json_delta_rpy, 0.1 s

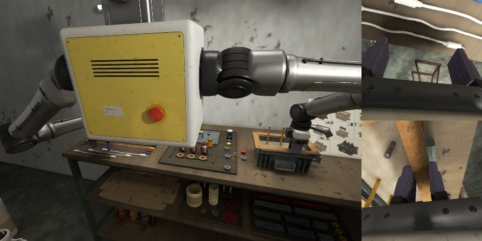R 334 -531 130, 1 0 -100, -100 4 -1, 23. L 311 441 61, 0 0 -100, 0 -100 0, 94. Base. Camera -451 -207 573, 90 22 -38, 22 -97 -4

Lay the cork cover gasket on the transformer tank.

{"right": {"position": {"x": 0.2, "y": 0.4, "z": -2.3}, "grip": 0.19}}
